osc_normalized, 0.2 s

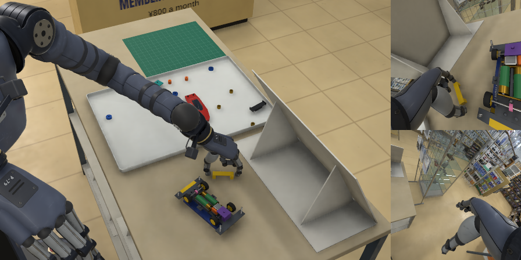R 472 -189 468, 0 0 -100, 100 0 0, 96, tips 15 -12 123, 21 106 124, 4 106 125, -13 107 122, -28 104 102. L 503 379 18, 0 0 -100, -92 -40 0, 45, tips 15 -6 124, 15 -87 125, 6 -44 74, -10 -40 66, -21 -39 59. Base. Camera 789 -418 1010, -30 65 -70, 91 42 0

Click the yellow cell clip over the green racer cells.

[0.000, 0.000, 0.000, 0.000, 0.000, 0.000, -1.00, 0.000, 0.000, 0.000, 0.000, 0.000, 0.000, 0.000, 0.000, 0.000, 0.000, 0.000, 0.000, 0.000, 0.000, 0.000, 0.000, 0.000, 0.000, 0.000, 0.000, 0.000, 0.21, 0.000, -0.031, 0.000, 0.000, 0.034, 0.000, 0.000, 0.000, 0.000, 0.000, 0.000, 0.000, 0.000, 0.000, 0.000, 0.000, 0.000, 0.000]
